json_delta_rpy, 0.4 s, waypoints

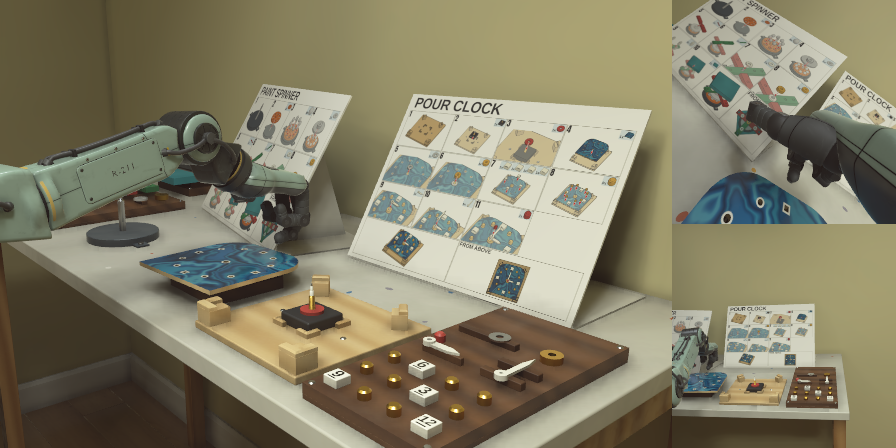R 641 381 863, 23 18 -96, 86 43 29, 0, tips 110 79 92, 27 50 77, 7 46 126, -13 45 70. Camera 397 -686 1164, 29 93 -24, 95 -30 0

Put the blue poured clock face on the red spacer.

{"arm": {"position": {"x": 1.2, "y": 0.3, "z": -12.4}, "rotation": {"roll": 0.2, "pitch": 0.0, "yaw": 0.0}, "thumb": {"thumb_x": -1.1, "thumb_y": -0.1, "thumb_z": -1.1}, "index": {"index_x": 0.1, "index_y": -0.2, "index_z": -0.1}, "middle": {"middle_x": 0.0, "middle_y": -0.1, "middle_z": 0.0}, "ring": {"ring_x": 0.0, "ring_y": 0.0, "ring_z": -0.1}}}
